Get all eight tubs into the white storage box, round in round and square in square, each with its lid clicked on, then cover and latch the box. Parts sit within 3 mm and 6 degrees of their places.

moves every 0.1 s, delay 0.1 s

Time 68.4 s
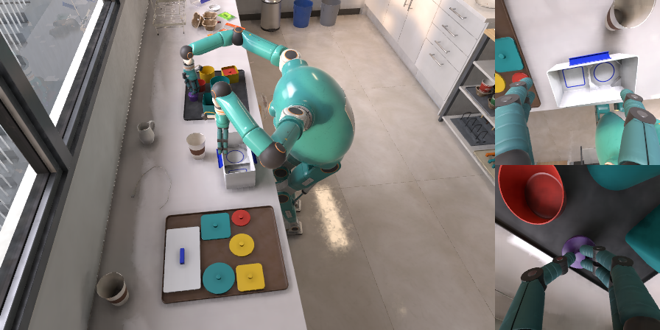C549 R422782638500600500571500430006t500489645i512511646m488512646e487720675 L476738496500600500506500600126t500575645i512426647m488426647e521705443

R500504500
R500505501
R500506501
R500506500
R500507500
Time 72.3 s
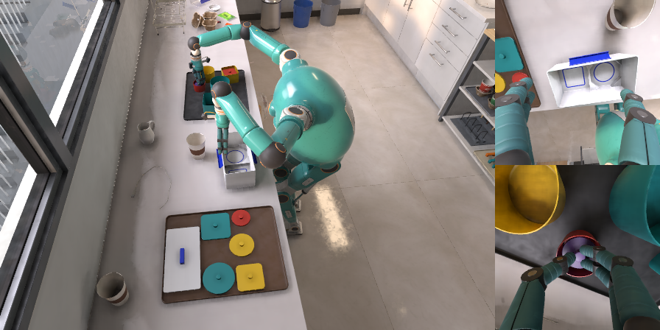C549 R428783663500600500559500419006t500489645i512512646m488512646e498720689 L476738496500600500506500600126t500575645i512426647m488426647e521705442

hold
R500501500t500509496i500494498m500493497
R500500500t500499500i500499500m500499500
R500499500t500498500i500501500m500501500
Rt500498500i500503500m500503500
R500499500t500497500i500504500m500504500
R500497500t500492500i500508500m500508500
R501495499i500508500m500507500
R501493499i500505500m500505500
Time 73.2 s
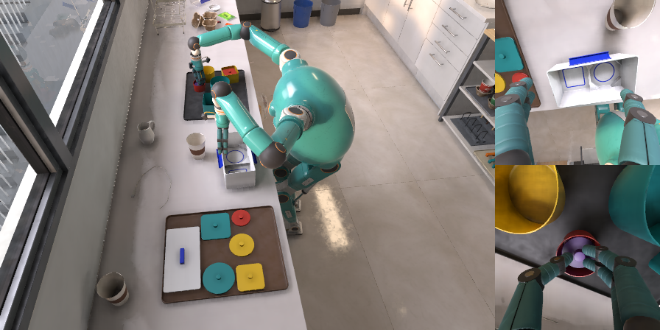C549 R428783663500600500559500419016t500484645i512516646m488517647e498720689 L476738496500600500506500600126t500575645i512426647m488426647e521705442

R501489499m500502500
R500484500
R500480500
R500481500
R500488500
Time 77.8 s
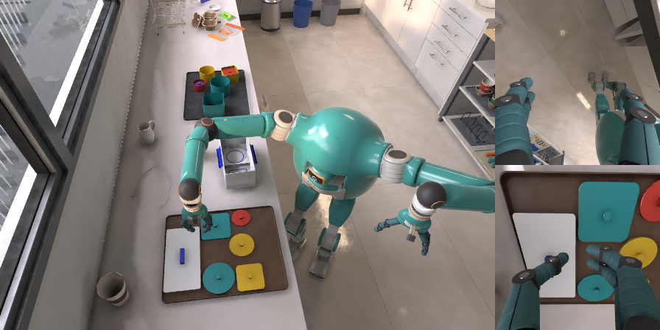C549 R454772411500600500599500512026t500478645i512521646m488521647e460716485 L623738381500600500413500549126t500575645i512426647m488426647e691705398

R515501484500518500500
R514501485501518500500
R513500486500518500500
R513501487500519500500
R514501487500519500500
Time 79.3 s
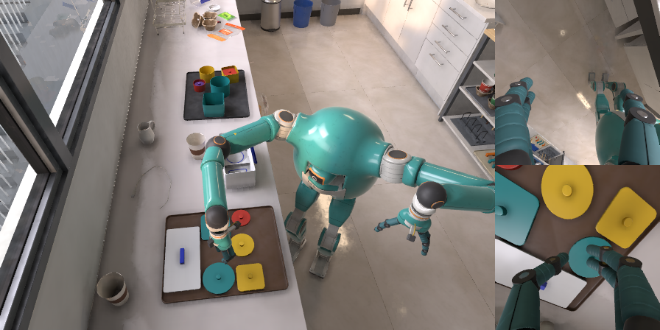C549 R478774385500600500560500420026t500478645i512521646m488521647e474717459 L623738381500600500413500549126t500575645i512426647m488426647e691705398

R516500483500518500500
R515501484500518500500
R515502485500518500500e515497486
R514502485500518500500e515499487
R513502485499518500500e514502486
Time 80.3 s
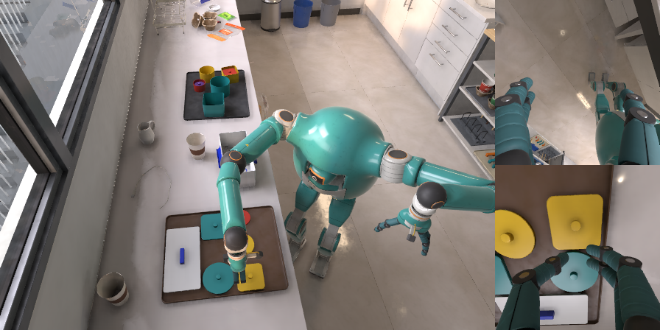C549 R491781372500600500513500401026t500478645i512521646m488521647e487720447 L623738381500600500413500549126t500575645i512426647m488426647e691705398

R500506500500500500500
hold
hold
hold
R512502503500501500500
R523504505
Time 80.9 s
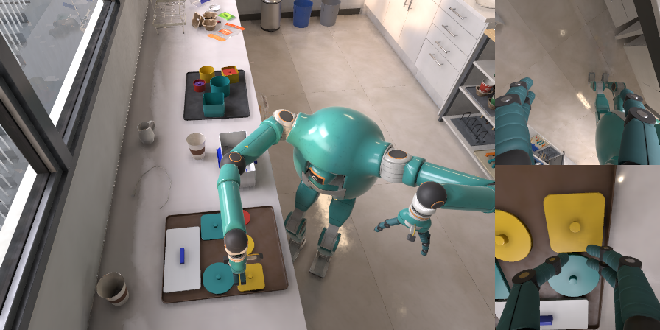C549 R491783372500600500513500401026t500478645i512521646m488521647e487722446 L623738381500600500413500549126t500575645i512426647m488426647e691705398

R523508504500501500500
R518512503
R511513502
R504511501
R500508500e500500500
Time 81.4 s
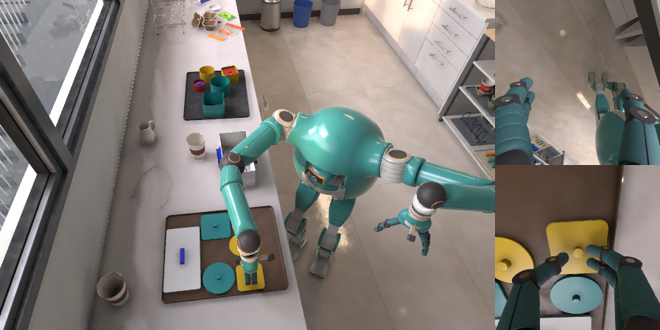C549 R501789374500600500511500401026t500478645i512521646m488521647e486724447 L623738381500600500413500549126t500575645i512426647m488426647e691705398

R500505500
hold
hold
hold
Rt500504500i500495500m500495500
hold
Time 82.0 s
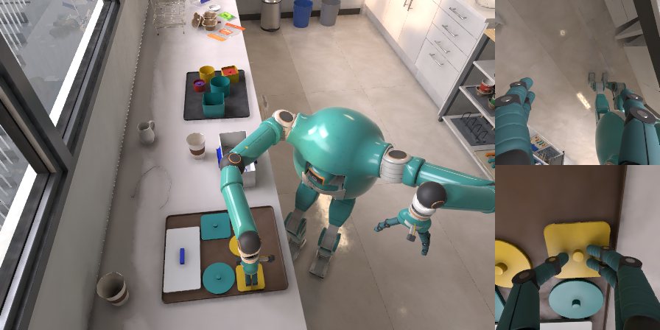C549 R501790374500600500511500401026t500478645i512521646m488521646e486723447 L623738381500600500413500549126t500575645i512426647m488426647e691705398

hold
Rt500504500i500495500m500495500
Rt500504500i500495500m500495500
Rt500504500i500495500m500495500
Rt500505500i500495500m500495500
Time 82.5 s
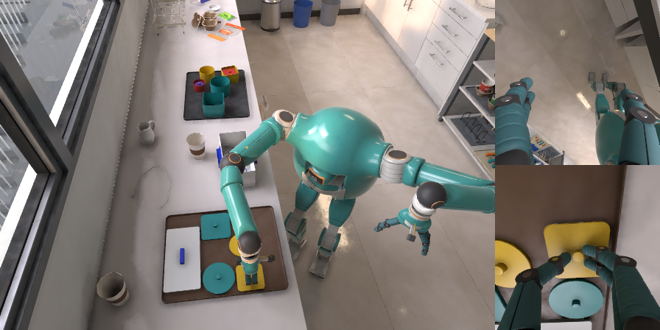C549 R501790374500600500511500401016t500483645i512514647m488517647e486723447 L623738381500600500413500549126t500575645i512426647m488426647e691705398

Rt500500501i500495500m500495500
Rt500499500i500498500m500495500
Rt500499500i500500499m500494500
Rt500501499i500498499m500499499
Rt500509497i500494498m500495498
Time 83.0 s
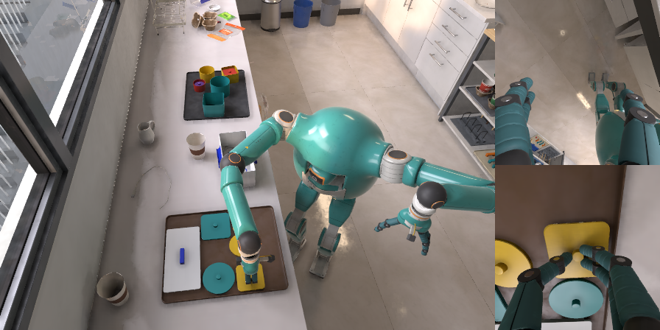C549 R501790374500600500511500401011t500483646i512511647m488511647e486723447 L623738381500600500413500549126t500575645i512426647m488426647e691705398

Rt500516494i500489496m500491496
Rt500520492i500485494m500486494
Rt500518492
hold
Ri500486494
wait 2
R499491500
R499478500
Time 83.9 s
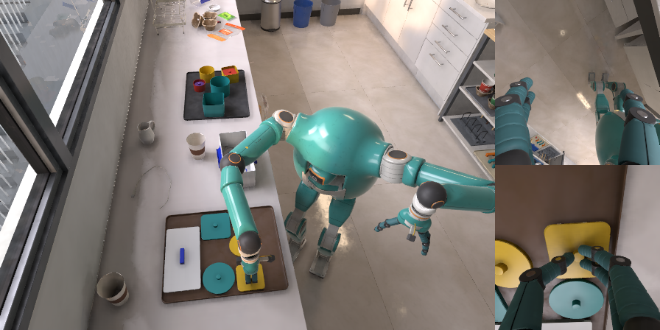C549 R501790374500600500511500401006t500487645i512509646m488510646e486723447 L623738381500600500413500549126t500575645i512426647m488426647e691705398

R500464500
R500457500
R500452500
R500452500e508475500
R500458500
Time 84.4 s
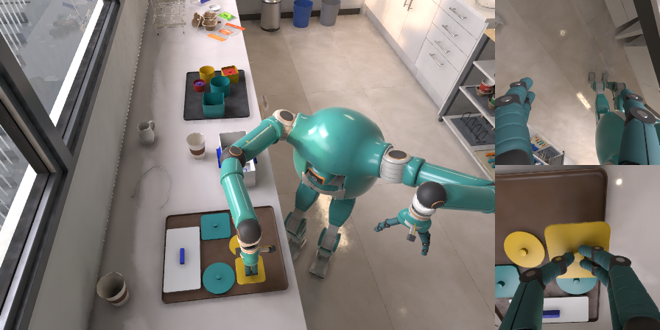C549 R501771374500600500511500401006t500487645i512509646m488510646e487715447 L623738381500600500413500549126t500575645i512426647m488426647e691705398

R500467500
R500482500
hold
hold
hold
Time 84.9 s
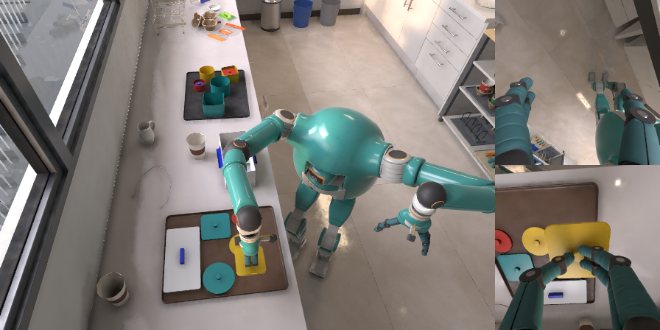C549 R501756374500600500511500401006t500487645i512509646m488510646e491708447 L623738381500600500413500549126t500575645i512426647m488426647e691705398

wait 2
B500499498
B499497492
B497495483
B496492474
B495489466
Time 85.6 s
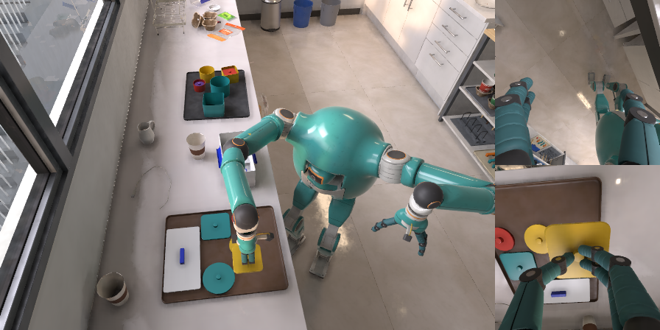C549 R497756377500600500508500400006t500487645i512509646m488510646e489708451 L620738381500600500414500551126t500575645i512426647m488426647e688705397

B494486458
B493484450
B491483443
B490481437
B489479432
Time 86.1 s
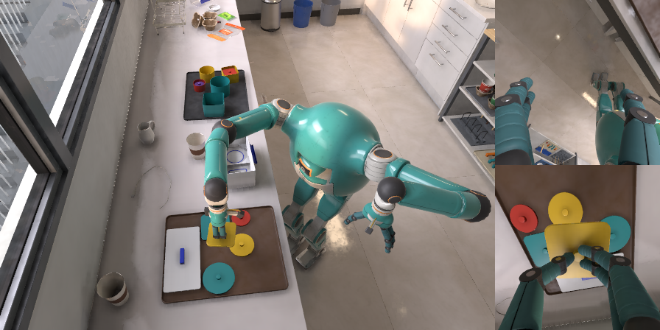C549 R473756403500600500491500400006t500487645i512509646m488510646e477708477 L594738387500600500424500565126t500575645i512426647m488426647e664705390

B489477428
B488476424
B487476422
Rt500516493i500485493 B487476420
B487475419
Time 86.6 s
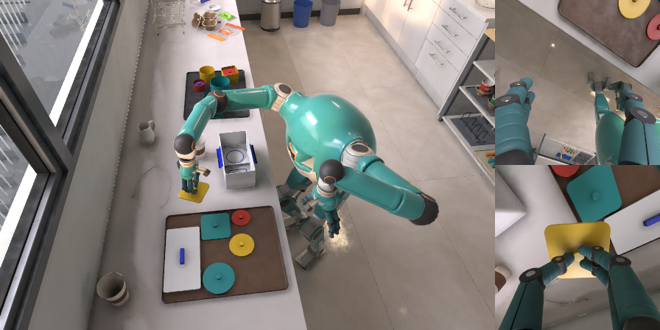C549 R442756460500600500461500408006t500487645i512509646m488510646e468708534 L552738407501600500448500585126t500575645i512426647m488426647e615705389

B487475419
B487475421
B488476423
B489478426
B489479430
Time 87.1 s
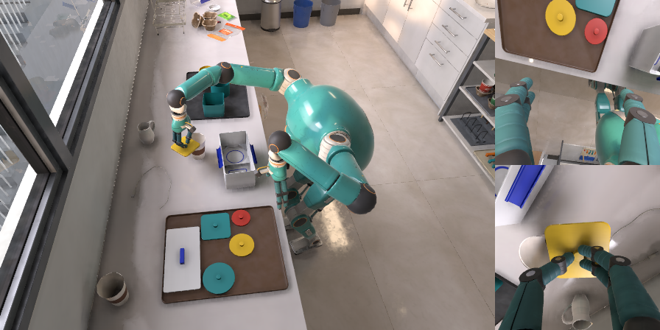C549 R430756516500600500438500422006t500487645i512509646m488510646e474708575 L522738435501600500473500596126t500575645i512426647m488426647e582705399

B490480436
B491482441
B492484448
B493486455
B495488463
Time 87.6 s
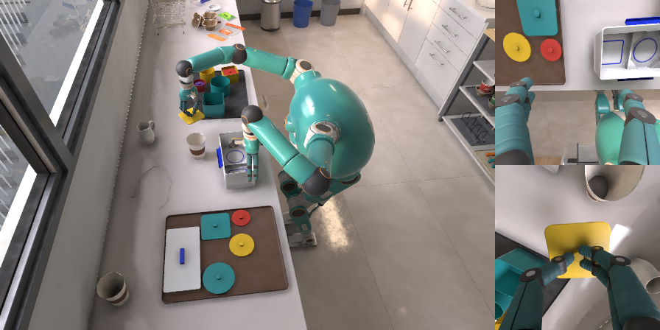C549 R432756565500600499421500439006t500487645i512509646m488510646e489708612 L502738464500600500497500600126t500575645i512426647m488426647e552705415

B496491471
B497493479
B498496488
hold
R500500499
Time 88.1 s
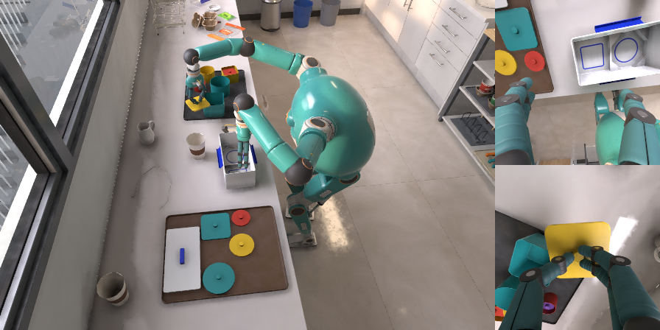C549 R437756585500600499415500447006t500487645i512509646m488510646e498708626 L496738478500600500507500600126t500575645i512426647m488426647e541705424

hold
hold
hold
R503500511500501500500
R507501523
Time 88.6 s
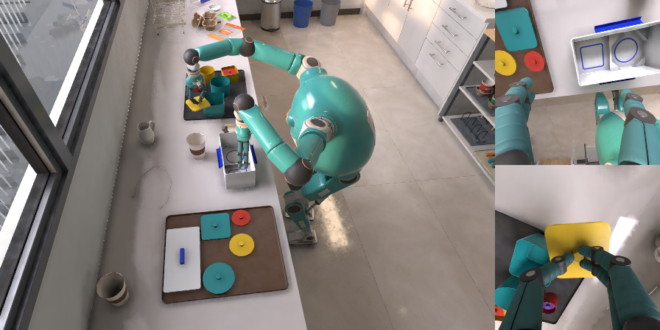C549 R437756585500600500415500447006t500487645i512509646m488510646e499708628 L496738478500600500507500600126t500575645i512426647m488426647e541705424

R510502536500502500500
R512502544500504500500
R514502549500504500500e519498544
R514502551500504500500e520498541
R514501551500504500500e523499539
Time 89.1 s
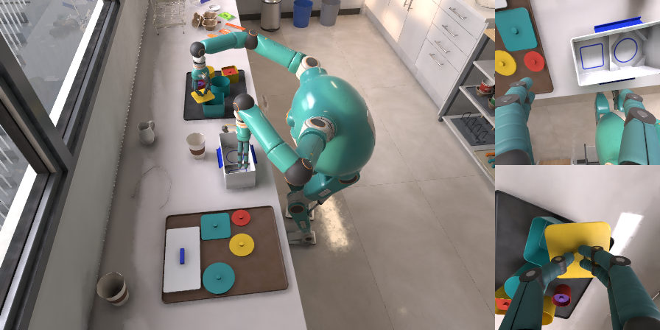C549 R442757605500600500413500451006t500487645i512509646m488510646e505708646 L496738478500600500507500600126t500575645i512426647m488426647e541705424

R515502552500504499500e523502536
R515502552500503499500e524502533
R515503552500503499500e525501530
R514502552500503500500
R514502552500503500500
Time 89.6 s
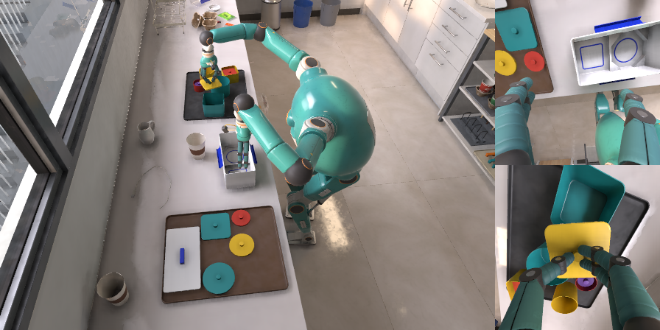C549 R450758633500600500409500457006t500487645i512509646m488510646e518708665 L496738478500600500507500600126t500575645i512426647m488426647e541705424

R514502552500503500500
R514502552501504500500
R515502552501504500500
R515502552500503500500e523500515
R514502552500503500500e520499512
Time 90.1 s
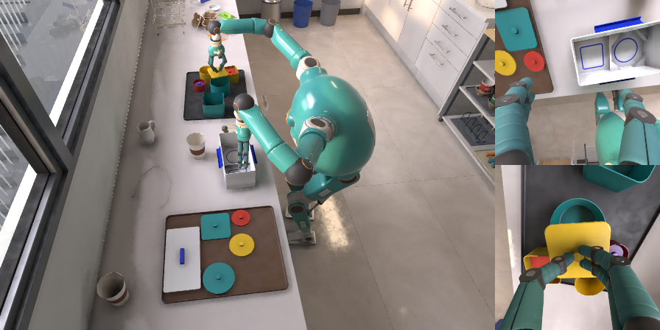C549 R458760662500600500407500464006t500486645i512509646m488510646e531710678 L496738478500600500507500600126t500575645i512426647m488426647e541705424

R513502551500504500500
R514503551501504500500
R514503550501503500500
R512509542500503500500
R508517530
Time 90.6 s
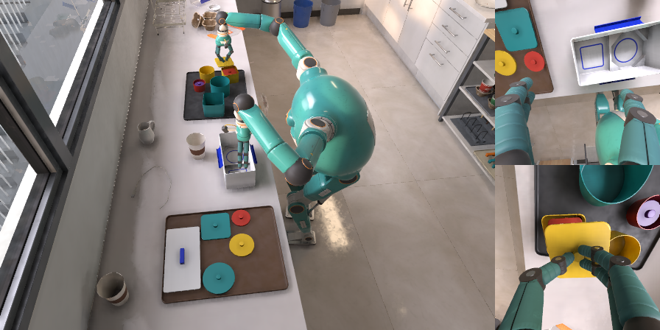C549 R466761691500600500405500470006t500486645i512509646m488510646e540711683 L496738478500600500507500600126t500575645i512426647m488426647e541705424

R504519516501501500500
R501516505
R500510499
R499505499
R500502500
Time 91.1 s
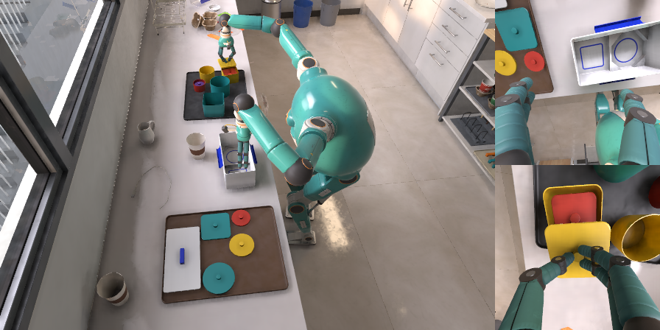C549 R469769699500600500404500471006t500486645i512509646m488510646e542714685 L496738478500600500507500600126t500575645i512426647m488426647e541705424

hold
hold
Ri500485492m500488495
R500500498
R503500491499500500500
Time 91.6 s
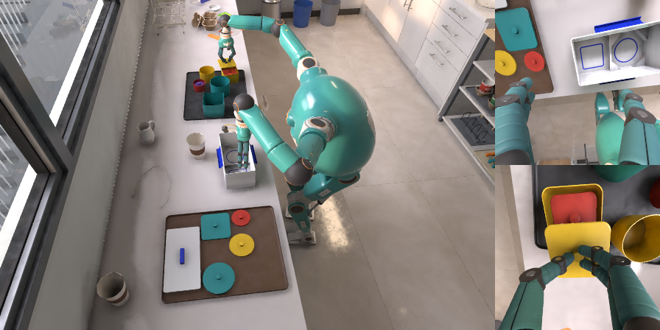C549 R469770699500600501404500472006t500486645i512509646m488510646e542714685 L496738478500600500507500600126t500575645i512426647m488426647e541705424

R507500483
R510500477
R510500475
R508503480
R505507488
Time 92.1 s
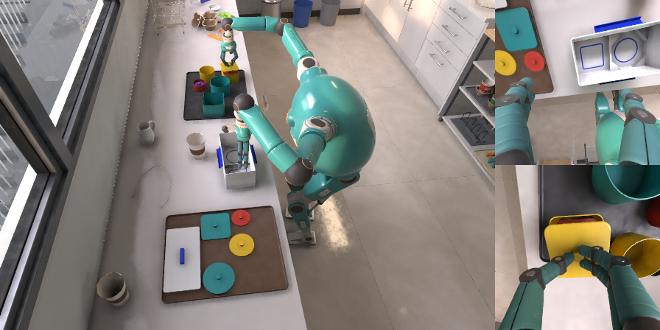C549 R473770688500600500404500471006t500486645i512508646m488510646e548713687 L496738478500600500507500600126t500575645i512426647m488426647e541705424

R502508495
R500506499
hold
R500501500
hold
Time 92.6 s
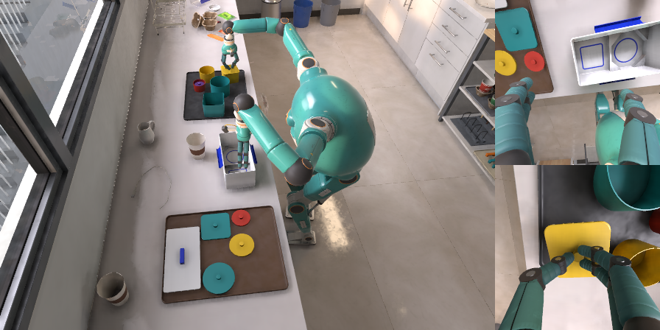C549 R473773686500600500404500471006t500486645i512508646m488510646e548713687 L496738478500600500507500600126t500575645i512426647m488426647e541705424

hold
R500502500
R500505500
R500507500
R500508500
R500508500e499497499
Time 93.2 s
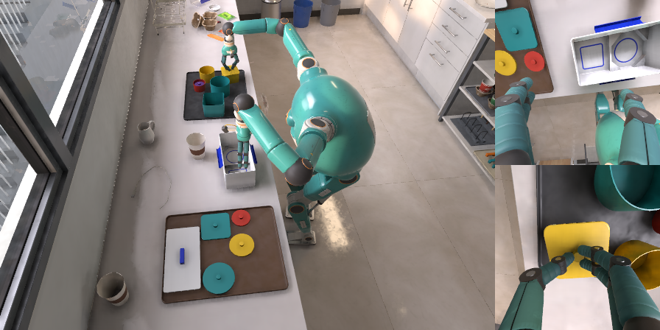C549 R473775686500600500404500471006t500487645i512508646m488510646e548714687 L497738478500600500507500600126t500575645i512426647m488426647e541705424

R500510500e499497499
R500510500e498501500
R500511500t500517492i500487494m500487494
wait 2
R500511500
hold
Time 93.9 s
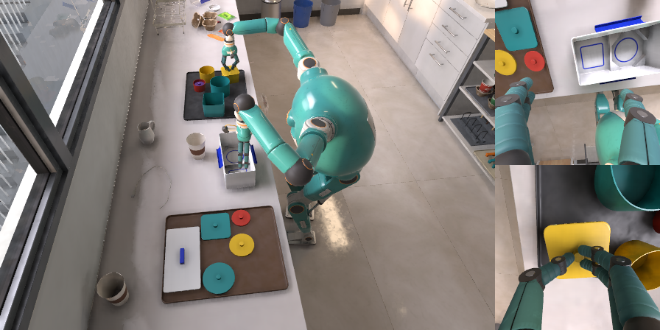C549 R473775686499600500404500472006t500487644i512509646m488511646e548713687 L497738478500600500507500600126t500575645i512426647m488426647e541705424

hold
R500500500
R500487500
R500468501
R500454500
R500449498
R498449494
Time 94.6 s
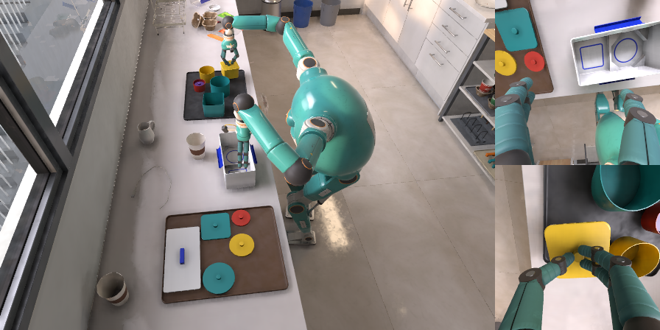C549 R473763686500600500404500472006t500487645i512509646m488510646e548711687 L496738478500600500507500600126t500575645i512426647m488426647e541705424

R493456481500502499500
R487466467500505499500
R483478457500507500500e478489486
R482488453500507500500e478490485
R482494451500507500500
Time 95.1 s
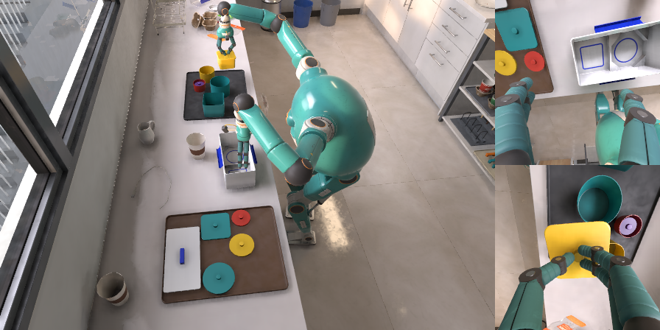C549 R468742673500600499402500478006t500487645i512509646m488510646e540705681 L496738478500600500507500600126t500575645i512426647m488426647e541705424

R481496450500507499500
R481497450500507500500
R481498450500507500500
R481499450499507500500e474494475
R481502452499507500500e476494474
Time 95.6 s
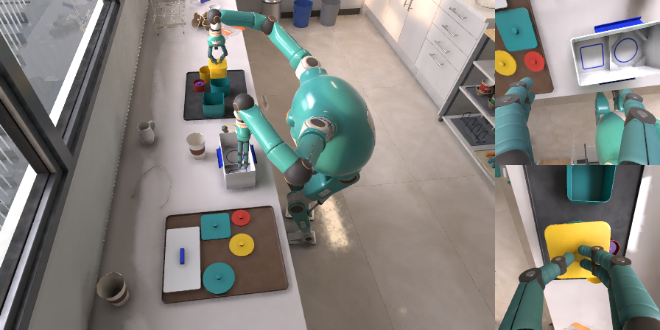C549 R457740643500600500400500492006t500487645i512509646m488510646e522702667 L496738478500600500507500600126t500575645i512426647m488426647e541705424

R485509461500506500500
R490517473500504500500
R495518486
R498515496
R500510500
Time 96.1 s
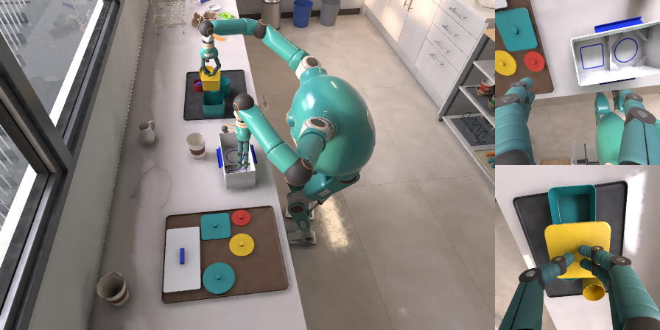C549 R451746628500600500400500500006t500487645i512509646m488510646e516703661 L496738478500600500507500600126t500575645i512426647m488426647e541705424

R500505500
R500502500
hold
hold
hold
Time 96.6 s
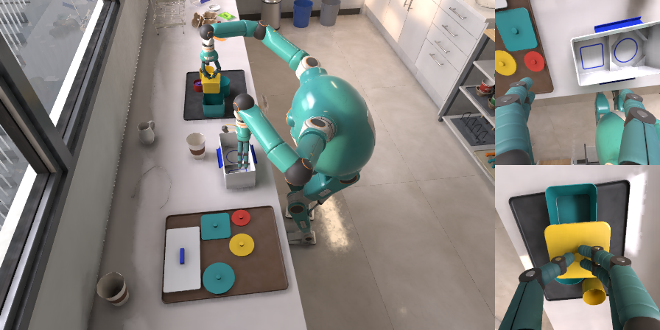C549 R451749627500600499400500500006t500487645i512509646m488510646e516705662 L496738478500600500507500600126t500575645i512426647m488426647e541705424

R502500490500501500500
R503502478
R504503466501500500500
R505506463
R504517473e492502491
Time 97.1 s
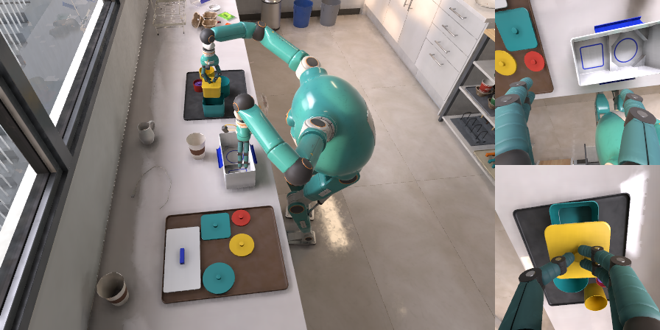C549 R452750617500600500400500501006t500487645i512509646m488510646e514705659 L496738478500600500507500600126t500575645i512426647m488426647e541705424

R502529488e497508500
R501535497e498512504
R500536500
R500532501
R500528500
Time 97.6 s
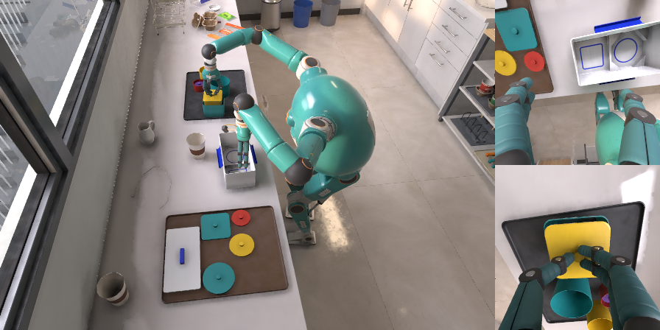C549 R453767611500600500400500501006t500487645i512509646m488510646e511709658 L496738478500600500507500600126t500575645i512426647m488426647e541705424

R500519500
R500511500
R500506500
R500504500
hold
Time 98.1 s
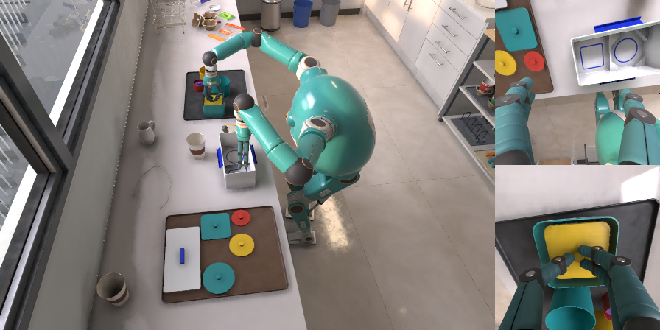C549 R453774611500600500400500501006t500487645i512509646m488510646e511714659 L497738478500600500507500600126t500575645i512426647m488426647e541705424

hold
R500500500
R500498500
R501497500
hold
R501499500
R500501500
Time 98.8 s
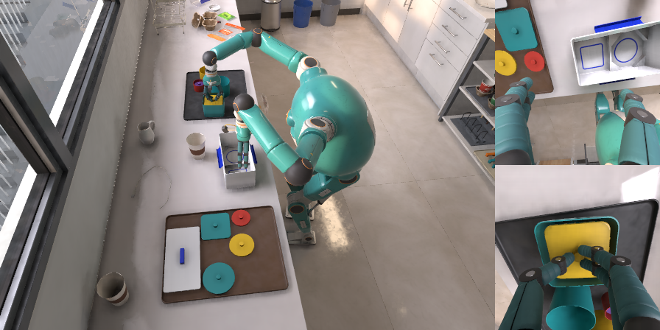C549 R454774611500600500400500500006t500487645i512509646m488510646e511713659 L496738478500600500507500600126t500575645i512426647m488426647e541705424

R500503500
R500503500
hold
R500502500
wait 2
R500501500t500509497i500494498m500493498
R500500500t500499500i500499500m500499500
Rt500499500i500501500m500501500
R500500500t500498500i500502500m500503500
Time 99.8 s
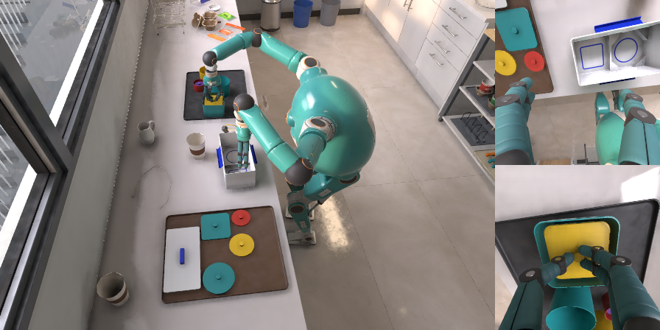C549 R453774611500600500400500501008t500485645i512510646m488511646e511714659 L496738478500600500507500600126t500575645i512426647m488426647e541705424

R500499500t500497500i500504500m500504500
R500497500t500493500i500510500m500508500
R500495500t500493500i500511500m500509500
R500492500t500496500i500508500m500506500
R500485500i500503500
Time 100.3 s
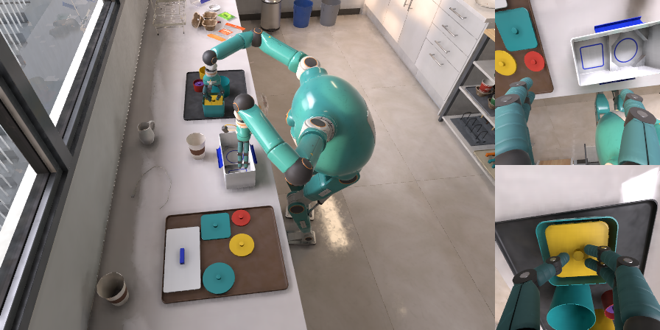C549 R454773611500600500400500500024t500478645i512520646m488520646e511713659 L496738478500600500507500600126t500575645i512426647m488426647e541705424

R500477500
R500471500e501485495
R500470500
R500481500
hold
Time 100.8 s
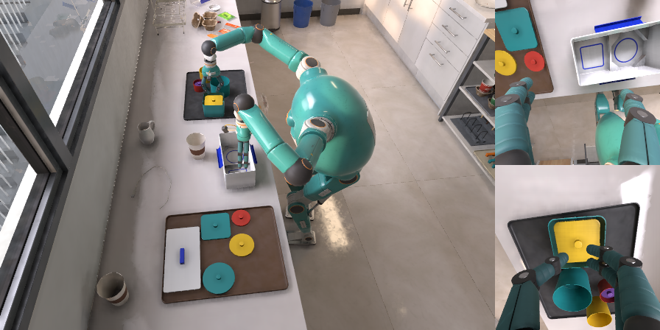C549 R453759611500600500400500501026t500478645i512521646m488521646e512707658 L497738478500600500507500600126t500575645i512426647m488426647e541705424

R500500500
hold
B500501501
B501503506
B501507517
B502513529
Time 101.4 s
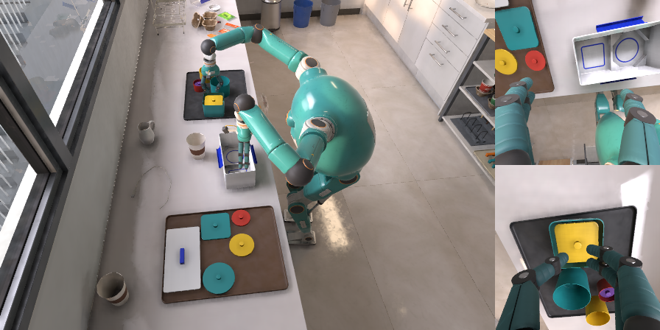C549 R453759609500600500400500499026t500478645i512521646m488521646e511707657 L497738476500600500505500600126t500575645i512426647m488426647e542705423

B503519541
R500500498 B503523551
B503526560
B503530567
B504532572
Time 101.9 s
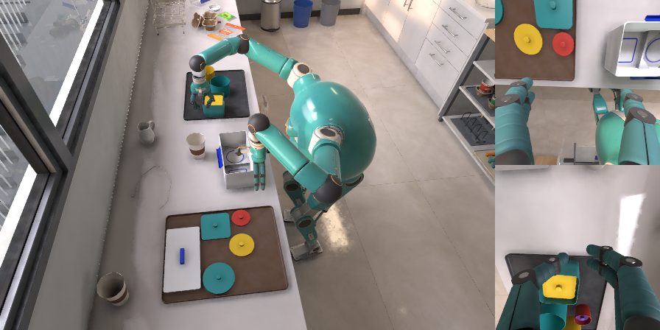C549 R443759570500600500402500481026t500478645i512521646m488521646e493707631 L511738448500600500487500599126t500575645i512426647m488426647e562705406

B504533575
B504534576
B503534575
B503533573
B503530568
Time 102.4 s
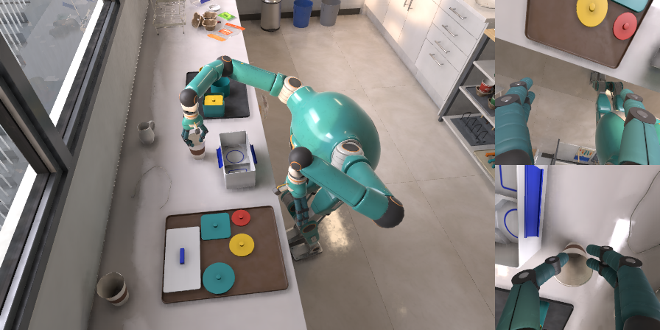C549 R442759509500600500411500454026t500478645i512521646m488521646e473707582 L542738411500600500459500591126t500575645i512426647m488426647e603705385

B503527561
B503523553
B503519544
B502515533
B501509521
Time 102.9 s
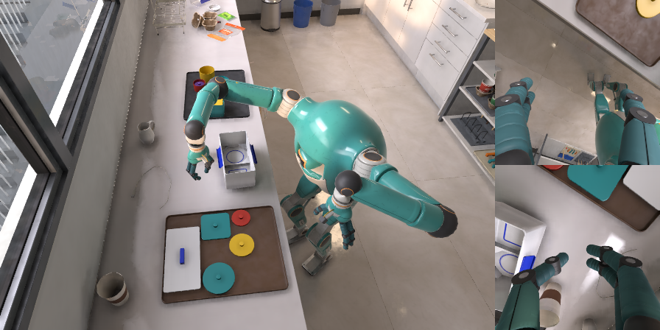C549 R453759465500600500423500437026t500478645i512521646m488521646e468707541 L571738390500600500441500581126t500575645i512426647m488426647e638705378

B501504509
hold
hold
hold
hold
